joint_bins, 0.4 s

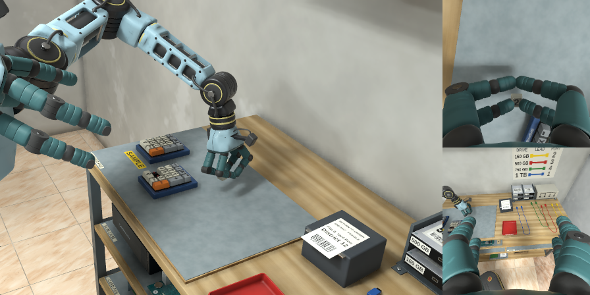R joints 77 36 -29 122 84 -84 112, 430 -33 464, 48 74 -48, 84 -55 -1, 112, tips 19 -66 131, 19 66 131, -19 66 131, -19 -66 131. L joints 57 111 -83 107 -81 51 -109, 328 546 49, 21 -4 -98, -21 -98 -1, 0, tips 19 6 108, 19 -7 108, -19 -10 109, -19 11 109. Torso joints 715. Base. Camera 805 -400 705, -41 78 -48, 87 49 5

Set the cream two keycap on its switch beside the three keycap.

128 128 128 128 128 128 128 255 128 128 128 128 128 128 128 128 128 128 128 128 121 148 127 153 115 119 184 0 128 128 128 128 128 128 128 128 128 128 128 128 128 128 128 128
